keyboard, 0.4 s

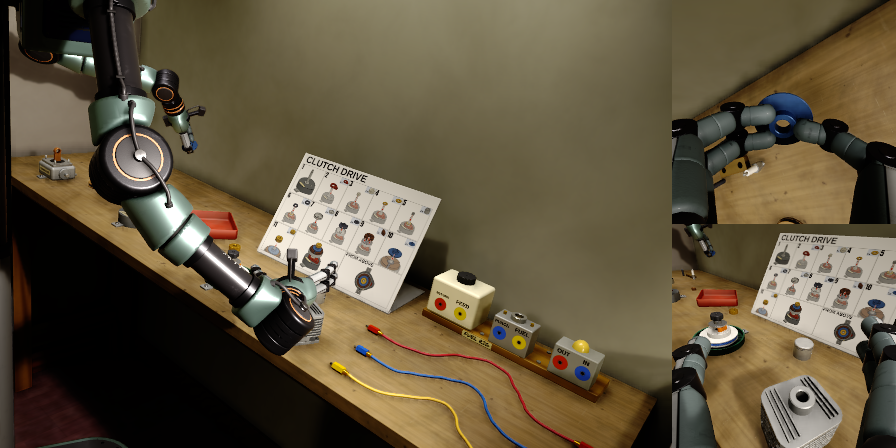R -1 460 1001, 1 8 100, 99 -14 0, 126, tips 0 -75 146, 12 74 147, -12 74 147. L -386 448 1772, 22 81 54, 37 44 -82, 13, tips 0 16 129, 12 -15 130, -12 -14 131. Base. Camera 599, 6 33 94, 99 -17 0

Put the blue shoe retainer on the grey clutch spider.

R> d1 s2 L> r2 s2 x13 B -2 -86 5.5
